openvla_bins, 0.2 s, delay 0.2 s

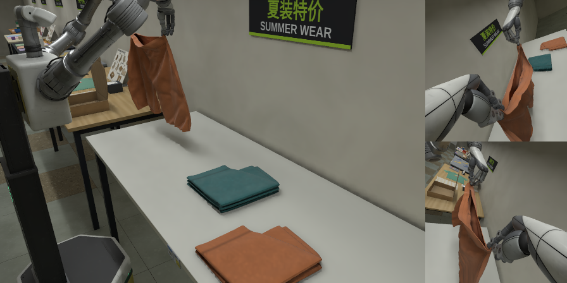R -213 -488 1626, 1 89 45, 10 -45 89, 0, tips 21 60 129, 31 62 138, 5 46 130, -11 49 129. L -418 -594 1889, 8 93 36, -97 -2 26, 0, tips 17 -40 135, 26 -53 135, 9 -55 136, -11 -51 132. Base. Camera 1587, -4 -92 -40

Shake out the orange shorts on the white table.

111 138 114 122 126 133 0 128 128 128 128 128 128 128 128 128 128 128 128 111 137 115 127 126 136 0 128 128 128 128 128 128 128 128 128 128 128 128 128 128 128
